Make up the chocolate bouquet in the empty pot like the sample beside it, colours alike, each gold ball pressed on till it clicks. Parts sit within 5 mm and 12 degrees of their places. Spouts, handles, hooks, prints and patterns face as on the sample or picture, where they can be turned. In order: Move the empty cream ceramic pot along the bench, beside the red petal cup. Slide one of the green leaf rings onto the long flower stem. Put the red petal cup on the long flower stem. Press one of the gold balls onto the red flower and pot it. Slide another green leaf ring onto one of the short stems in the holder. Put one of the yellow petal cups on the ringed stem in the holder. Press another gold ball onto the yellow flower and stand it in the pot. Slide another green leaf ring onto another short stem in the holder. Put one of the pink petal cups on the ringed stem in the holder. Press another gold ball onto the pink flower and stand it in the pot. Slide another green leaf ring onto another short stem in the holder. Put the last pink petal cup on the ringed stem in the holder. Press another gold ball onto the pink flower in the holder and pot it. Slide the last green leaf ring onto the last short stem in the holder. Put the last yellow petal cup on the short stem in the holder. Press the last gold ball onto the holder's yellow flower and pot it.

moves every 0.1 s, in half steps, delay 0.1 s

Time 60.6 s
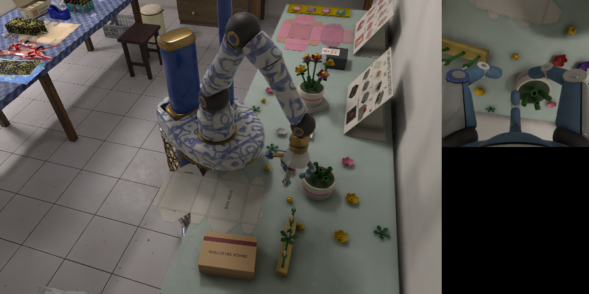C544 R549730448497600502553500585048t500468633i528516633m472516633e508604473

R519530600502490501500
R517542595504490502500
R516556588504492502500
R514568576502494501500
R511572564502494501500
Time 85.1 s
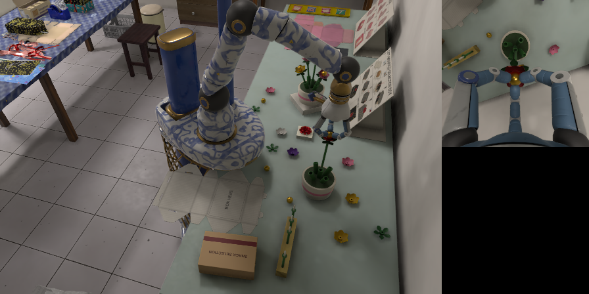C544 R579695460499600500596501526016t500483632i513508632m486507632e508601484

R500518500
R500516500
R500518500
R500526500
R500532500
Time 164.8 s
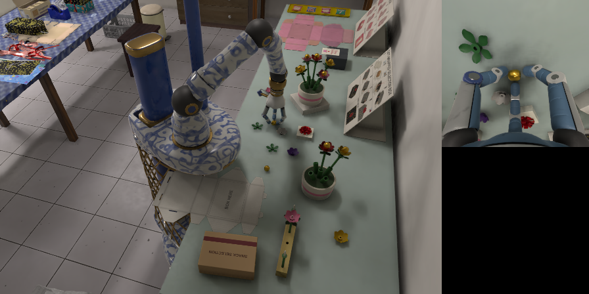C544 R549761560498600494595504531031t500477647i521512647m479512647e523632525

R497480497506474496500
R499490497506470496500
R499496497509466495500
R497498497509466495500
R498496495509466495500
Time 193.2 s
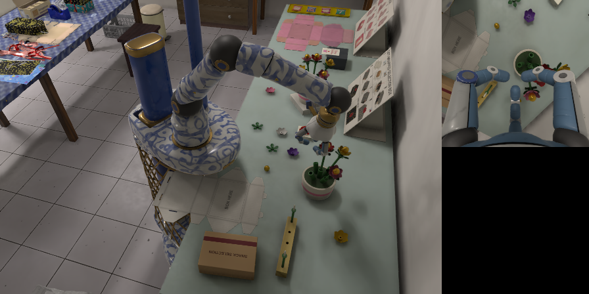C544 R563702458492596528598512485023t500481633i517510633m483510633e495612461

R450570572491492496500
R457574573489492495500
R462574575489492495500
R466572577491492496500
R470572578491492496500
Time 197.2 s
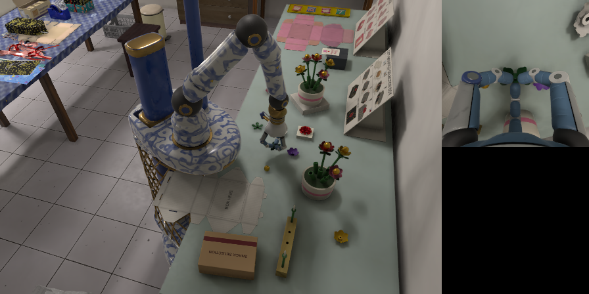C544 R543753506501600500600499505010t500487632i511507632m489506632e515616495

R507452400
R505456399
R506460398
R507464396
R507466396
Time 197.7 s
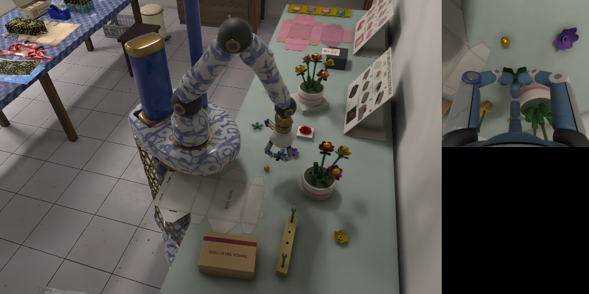C544 R544741478500600500600500505010t500487632i511507632m489506632e502609476

R507466396
R507466396
R506466393
R506468393
R508470394
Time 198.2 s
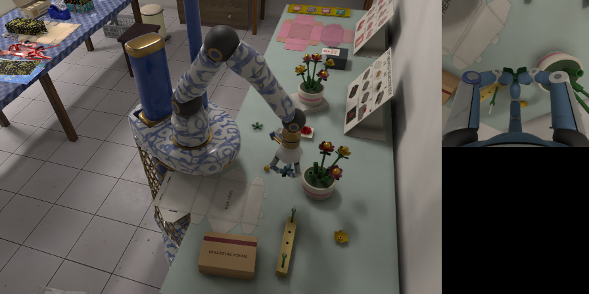C544 R545731450500600501600500505010t500487632i511507632m489506632e493609465

R507474396
R507482396
R505492399
R504498421
R502502451
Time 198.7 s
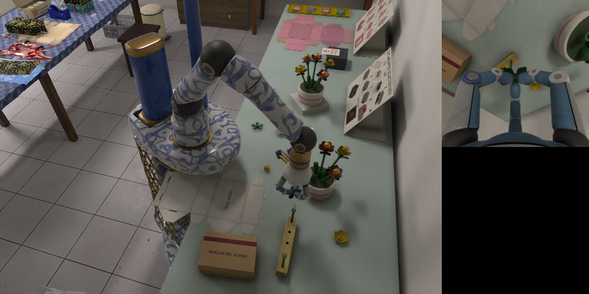C544 R546727425500600501600500505010t500487632i511507632m489506632e490613454

R502502477
hold
hold
R499500502498500499500
hold
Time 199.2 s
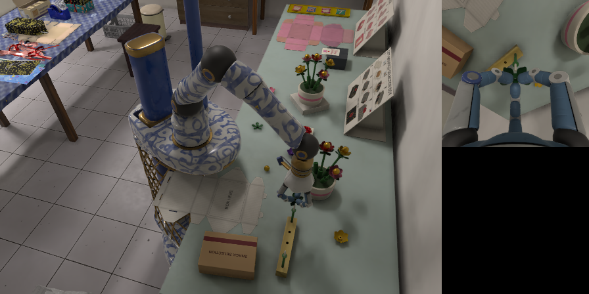C544 R547727418500600500600500504010t500487632i511507632m489506632e490616450

hold
R502510501498500504500
R502522501498500505500
R503524499
R501520498499500502500
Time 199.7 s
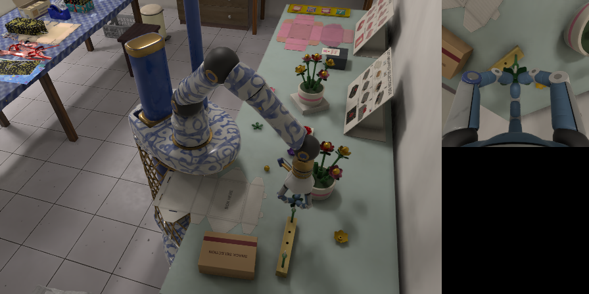C544 R547730418498600499600502505010t500487632i511507632m489506632e492617450

R500518500
R500516500
R500520500e503512488
R499526502
R499528502
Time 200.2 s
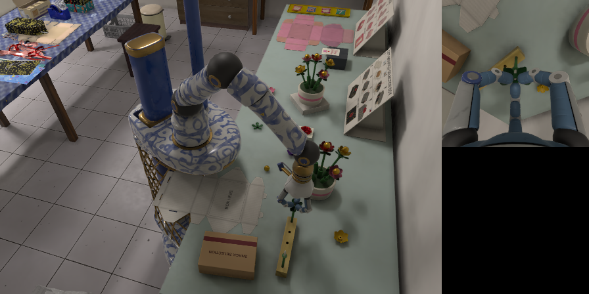C544 R547736418497600499600503505010t500487632i511507632m489506632e494620448

R500522500t500502499i497498498
R500512500t500501499i499499499m501499499
R500504500t500499500i501500500m499500500
Rt500498500i501501500m499501500
Rt500497500i502501500m498501500
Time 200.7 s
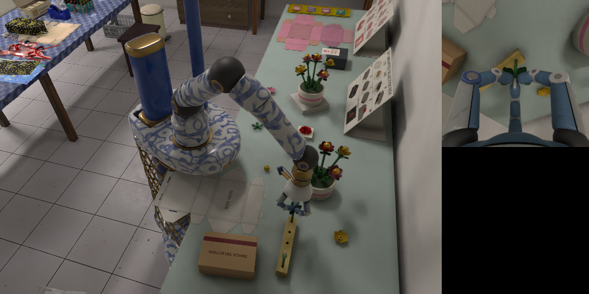C544 R547740418497600498600503505010t500487632i511507632m489506632e495622447

Rt500496500i503502500m496503500
Ri503502500
Rm497502501
R500496500
R500482500i501500501
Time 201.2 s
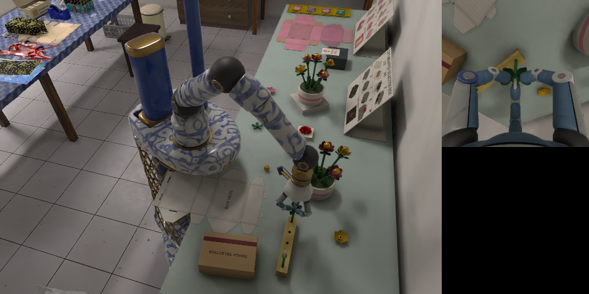C544 R547740418497600498600503505019t500482632i515509632m485509632e495622447

R499466502t500497501i503501501m497502501
R495452515500498500500t500491500i508504500m493504500
R491446535500496500500t500486501i512507500m488507500
R484450565502494501500t500489501
R479460591502494501500
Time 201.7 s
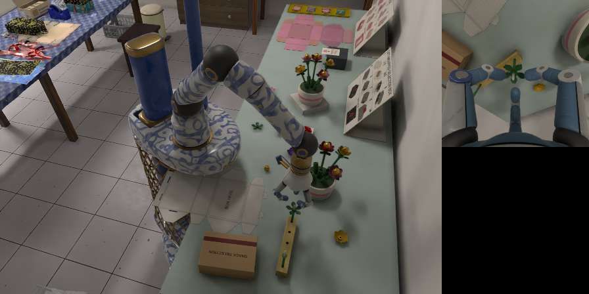C544 R546729423498600498600502507040t500471633i524514632m476514633e492616451

R476470603500492500500
R478476608500490500500t500500499
R477486610502492501500
R479496611504492502500
R481504612502490501500
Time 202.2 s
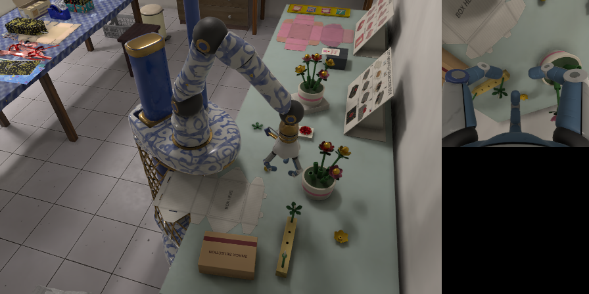C544 R540722451498600498599502514048t500468633i528516633m472516633e485604468

R483510613502490501500
R485512614502492501500
R486512610502492501500
R488512611502490501500
R490512611503490499500
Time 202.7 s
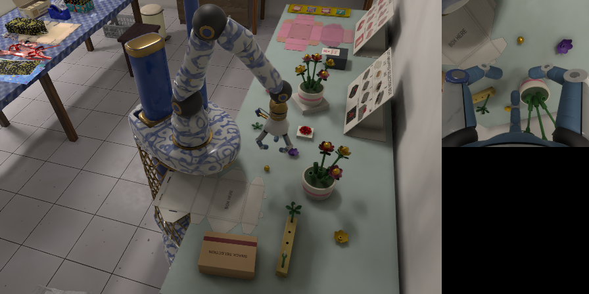C544 R537725479498600498598502521048t500468633i528516633m472516633e485601480

R492512612503490499500
R494512611502492501500
R496512612502492501500
R498512613503490499500
R500512614503490499500
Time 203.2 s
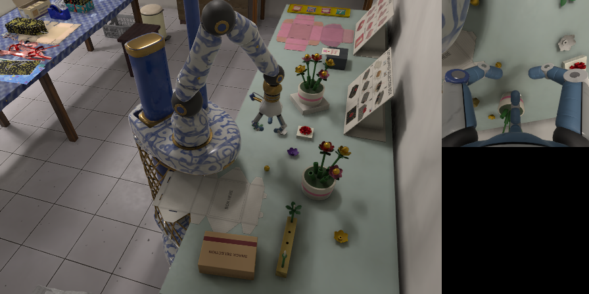C544 R536728512499600498595502530048t500468633i528516633m472516633e491602489

R502512613503490499500
R503512611502490501500
R503512611502492501500
R505512612503492499500
R510512611503490499500
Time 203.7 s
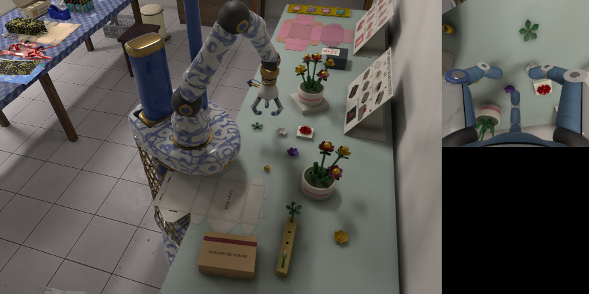C544 R537732542499600498592502538048t500468633i528516633m472516633e502607500

R510512610503490499500
R512514610503492499500
R513518609503492499500
R516522608503490499500e539554561
R518528607503490499500e535560564
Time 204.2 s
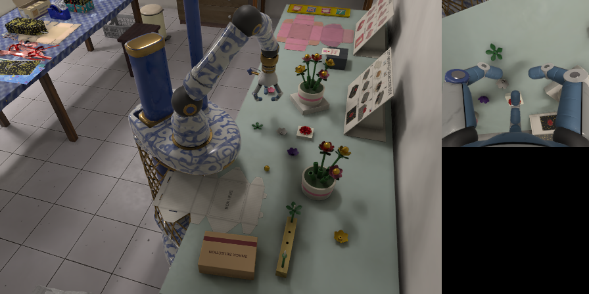C544 R540735569499600499589502545048t500468633i528516633m472516633e513618516

R519534605501492498500e528566569
R519536605501492498500
R522536604503492497500
R524538603503492497500
R525538601503490499500
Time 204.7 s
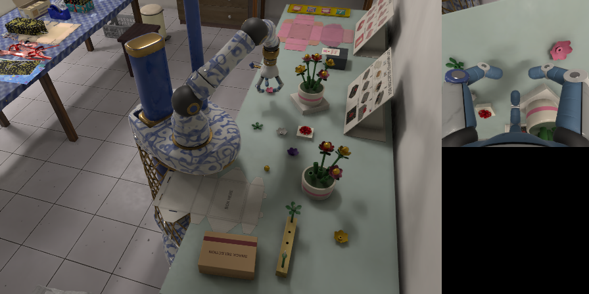C544 R546745600499600499585501553048t500468632i528516633m472516633e520636535

R525536601503490499500
R526534595503492497500
R520526572502494496500
R515518546
R508508521
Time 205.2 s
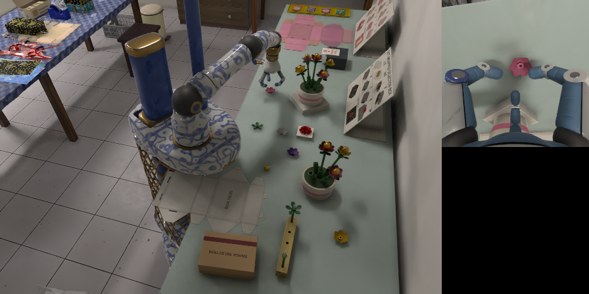C544 R552754623500600499581501559048t500468632i528516633m472516633e518662554

R504502506
hold
hold
hold
R501512498
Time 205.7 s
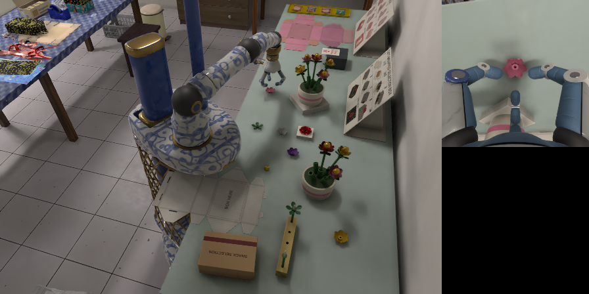C544 R553755625500600499581500559048t500468632i528516633m472516633e517666557

R501526498
R500536500
R500536500503500499500
R500532500
R499526497
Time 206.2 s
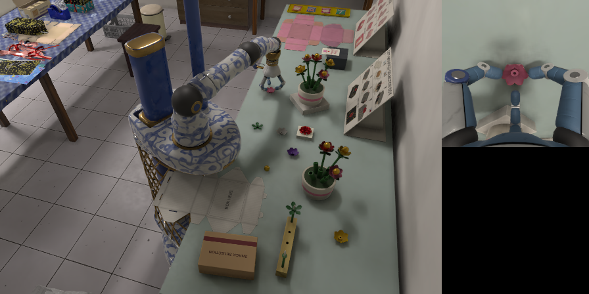C544 R553761625501600500581499559048t500468632i528516633m472516633e517670557

R500514500
R500504500
hold
Rt500502500i497499500m502498500
Rt500504500i496498500m504497500
Ri496497500m504498500
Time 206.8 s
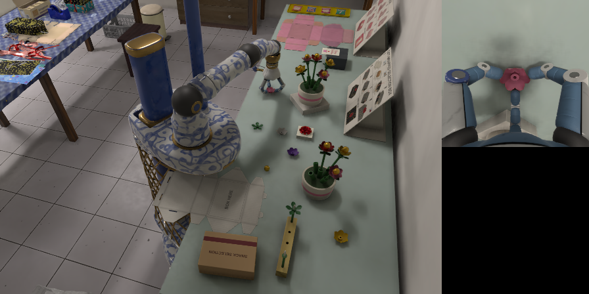C544 R553765625501600501581499559046t500469633i527516633m473515633e517672557

Ri496497500m505498500
Rt500506500i496497500m504498500
Ri496498500m504497500
Rt500500499i499500499m501499499
Rt500502498i496497497m504497497
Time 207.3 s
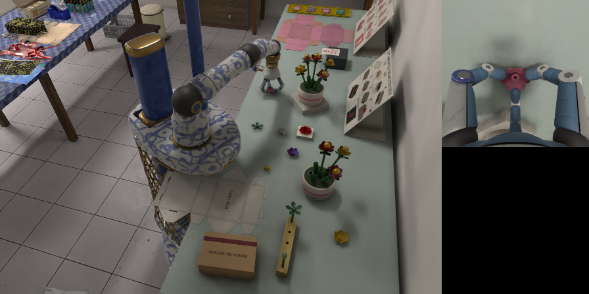C544 R553765625501600501581499559036t500474634i522513633m477513633e517672557

R500498500
R499484497m504498498
R498468495m504499498
R494454473500502500500t500502499i497498499m503500499
R487450446
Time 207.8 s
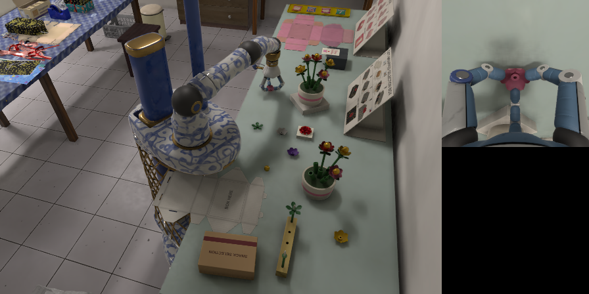C544 R553762624501600501581499559036t500473633i522513632m478512632e517669557

R480450421500504500500
R476454406499506502500i497498498m503498499e517396427
R476456397499506502500i496498498e512406424
R476458395499506502500
R477458398497506501500
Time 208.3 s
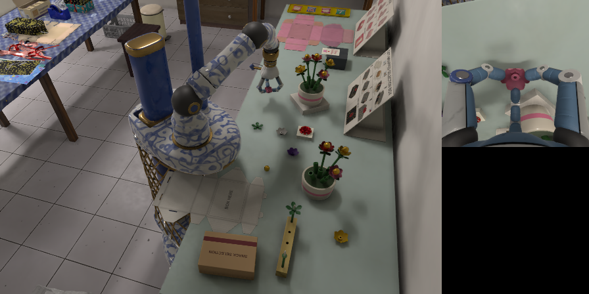C544 R548749604501600501583498555036t500473633i522513632m478513633e521642540

R479456399497508501500m504498498
R480458397498508504500
R481462395498506504500
R484466394499506502500
R486472393499506502500
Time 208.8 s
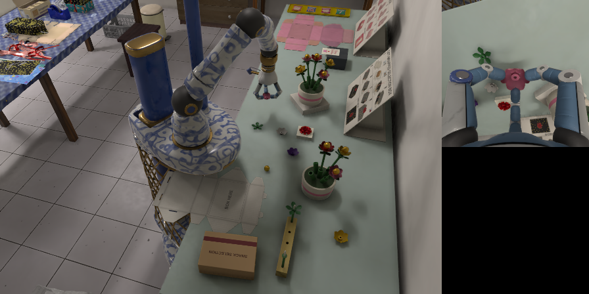C544 R541738574501600501587499550036t500473633i522513632m478513633e516622521

R487476391497506501500
R488480390497508501500
R490482390499508502500
R492482389499506502500
R495482388497506501500
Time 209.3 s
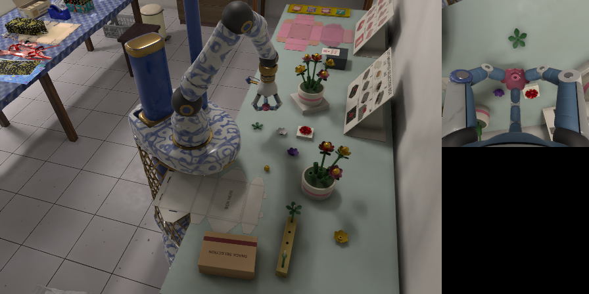C544 R537732545501600501590499544036t500473633i522513632m478513633e505609503

R496484391497506501500
R496484391499506502500
R499484390499508502500
R501482389498508499500
R502482392498506499500
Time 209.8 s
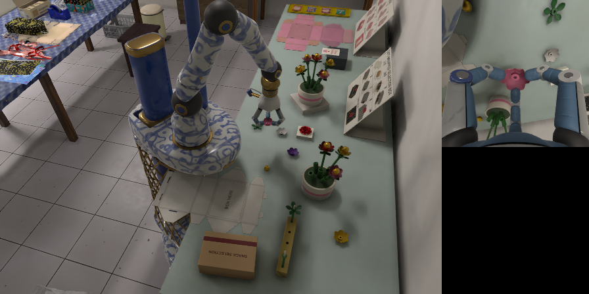C544 R536727515500600501592499539036t500473633i522513632m478513633e492602490

R502484392499506502500t500503498i497497498
R507484391499506502500
R509482390497506501500
R509482390498506499500
R511486391498508499500
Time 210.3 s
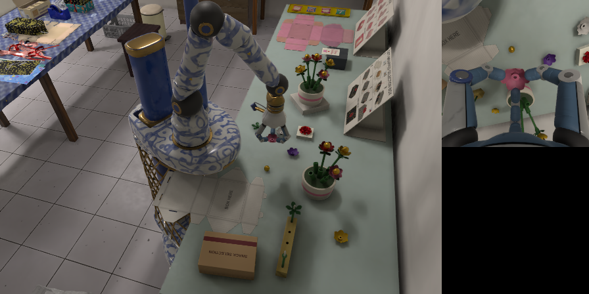C544 R536723489500600501594500534036t500473632i522512632m478513633e483599482

R514490390497508501500e495508458
R516494391497506501500
R516500391498506499500
R517506392498506499500
R520508391498506499500
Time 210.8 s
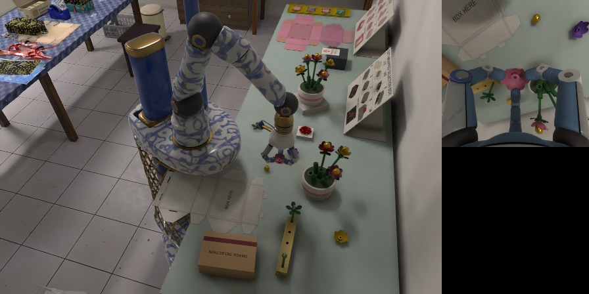C544 R540721456500600501596499528036t500473632i522512632m478513633e482602471

R522510392498506499500
R524510392498508499500
R525510395497508501500
R524510401497506501500
R519508428498504499500
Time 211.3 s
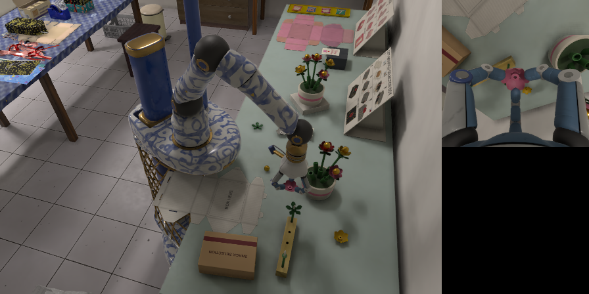C544 R545724427499600501598500522036t500473632i522512632m478513633e486611455

R512504453
R506500476
R503500493
hold
Rt500502499i497499499m503497498
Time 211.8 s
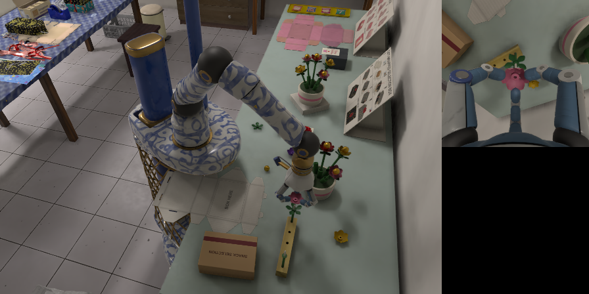C544 R547725418500600500598500520036t500473632i522512632m478513633e488616449

R499502502500502500500
R501510503499506506500
R502520505500510511500
R503522503500508509500
R499520502502506505500
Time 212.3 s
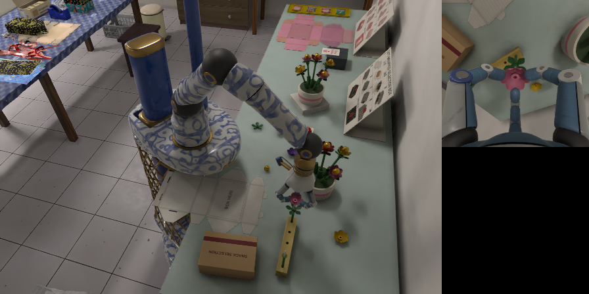C544 R547727419496600500599504516036t500473632i522512632m478512632e491617449

R499518502
R500518500500500500500m503499499
R500520500m502499499
R497524501t500501500i498499499
R498520499i499500500m501499500
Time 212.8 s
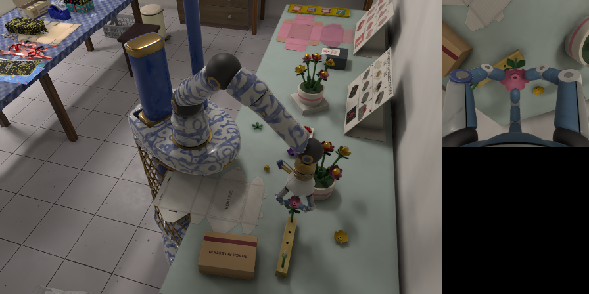C544 R547733419494600501599506514036t500473632i522512633m478513632e493620447

Rt500499500i501500500m500500499
Ri501501500m499500500
Rt500498500i502501500m498501500
Rt500496500i504503500m496503500
Rm496503500
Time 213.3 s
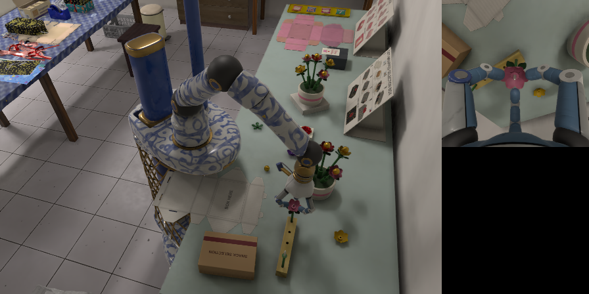C544 R547734419494600501599506514039t500472632i524513633m477513632e494621447

Ri503502500
R500498500
R500486500
R498472504t500502501i497498500m502499501
R495466522t500504501i495497500m504498501
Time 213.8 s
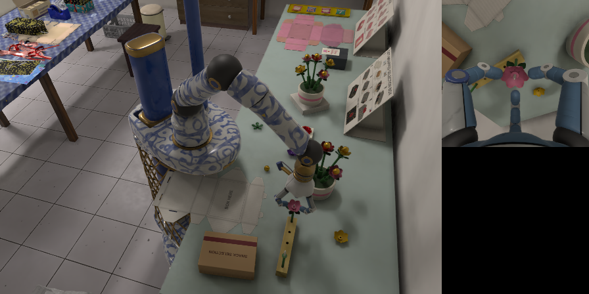C544 R547733419494600501599506514047t500469632i527516633m473515632e494620447

R490472546m504498500
R485490572499502497500t500505500i495497500m505497500
R479508591t500502499i498499499m502499499
R478522600501502498500t500503499i496498498m504498498
R478530598501502498500t500499500i499500500m501500500
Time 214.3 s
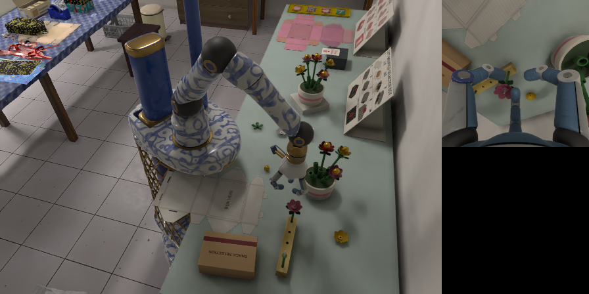C544 R543730436495600500599504513034t500474632i521512632m478513632e491612456

R477534595t500501499i497498499m503498499
R477534595501500498500t500501501i501500501m500500501
R480538594500500496500t500502500i499499500m501499500
R481540592t500503499i497498499m503498499
R479544591501502498500t500501500i501501500m499500500
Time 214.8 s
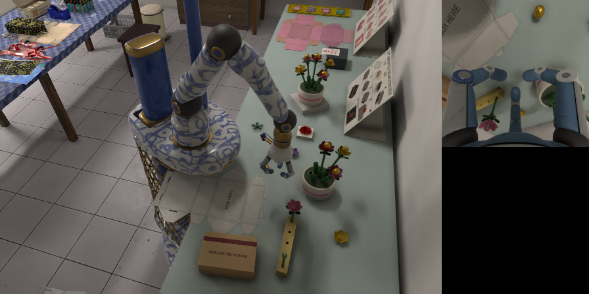C544 R539738459498600500599502512030t500476632i519511632m480512632e494609466

R480546590501502498500i502501501
R480548585501502498500m498501501
R482546580501502498500
R487536560
R492522538
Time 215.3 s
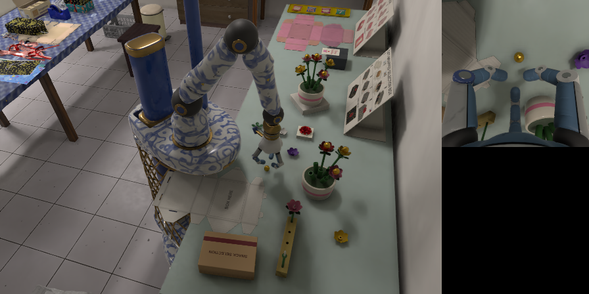C544 R534752484500600500599500511031t500477632i520511633m480512632e506612479

R495510515501500498500
R498502504
hold
hold
hold
R500514500
